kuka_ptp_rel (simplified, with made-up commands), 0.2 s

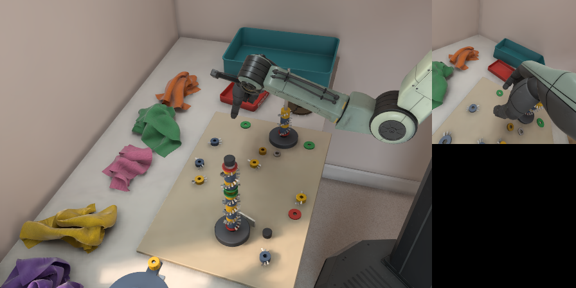R joints 52 16 90 -36 -87 86, 342 -532 173, 18 -21 -96, -74 -68 1, 33, tips 19 20 149, 20 92 150, 8 53 90, -13 48 80. Torso joints 755. Camera 879 333 960, -34 -65 -68, -86 50 -5

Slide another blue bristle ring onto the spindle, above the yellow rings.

PTP_REL {A1 -5.09, A2 1.87, A3 -7.12, A4 -2.93, A5 -2.95, A6 13.70}
GRIP(33.2)
